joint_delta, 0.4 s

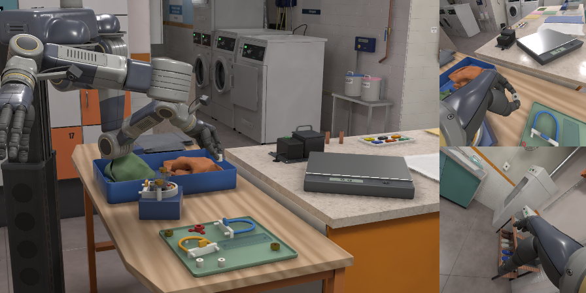R joints 36 90 76 123 -43 -85 -75, 83 -629 424, 0 -34 -94, 14 -93 34, 96, tips 15 -12 123, 21 106 124, 4 106 125, -13 107 122, -28 104 102. L joints -26 7 -13 113 -44 -101 102, 438 111 219, 46 -16 -88, -36 -93 -2, 7, tips 16 -31 124, 16 -60 125, 6 -45 63, -10 -43 56, -22 -42 51. Torso joints 706. Base. Camera 451 -1596 699, 0 97 -26, 100 1 1

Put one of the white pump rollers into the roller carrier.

L587521569483475568478493t500493498i501507498r500500500l500500500 B500500500
